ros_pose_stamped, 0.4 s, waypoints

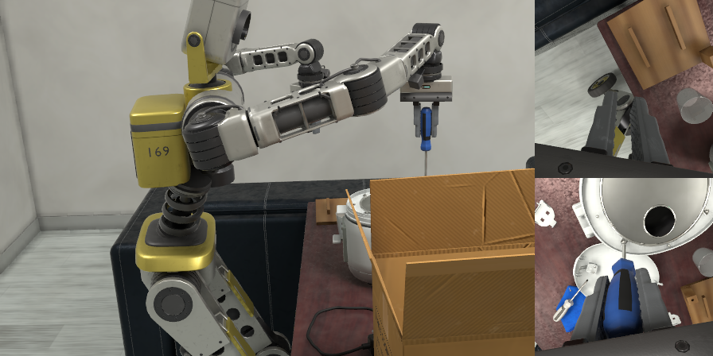R 514 25 321, -1 0 -100, -97 26 1, 24. L 291 391 243, -1 0 -100, 69 -73 0, 15. Base. Camera 128 -1618 817, 1 94 -33, 100 -4 -7
right_pose: {position: {x: 0.5138, y: 0.0249, z: 0.3211}, orientation: {x: 0.607, y: -0.794, z: -0.002, w: 0.003}}
right_gripper: {position: 0.0239}
left_pose: {position: {x: 0.2907, y: 0.3906, z: 0.2431}, orientation: {x: -0.929, y: -0.370, z: 0.003, w: 0.001}}
left_gripper: {position: 0.0145}
base: {forward: 0.0000, left: 0.0000, turn_left: 0.000}

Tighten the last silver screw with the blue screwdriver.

right_pose: {position: {x: 0.5147, y: 0.0220, z: 0.3212}, orientation: {x: 0.904, y: -0.427, z: -0.008, w: -0.007}}
right_gripper: {position: 0.0000}
left_pose: {position: {x: 0.2903, y: 0.3905, z: 0.2429}, orientation: {x: -0.929, y: -0.370, z: 0.004, w: 0.001}}
